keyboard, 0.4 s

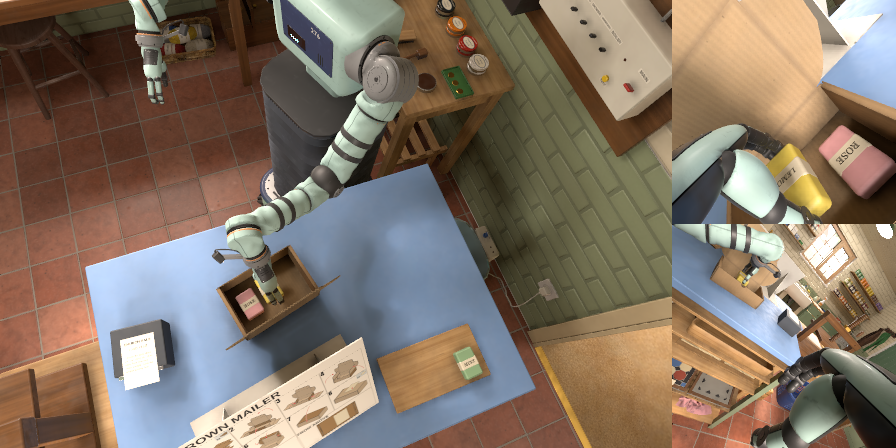R -384 999 737, -1 99 -17, -3 -17 -98, 52, tips 13 7 105, 18 72 106, 3 72 105. L -83 1102 234, 1 100 1, -56 0 83, 68, tips 13 1 105, 19 -80 106, 4 -80 105. Base. Camera 2031, 8 93 35, 100 -8 0

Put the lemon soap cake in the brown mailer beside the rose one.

L> f43 x15
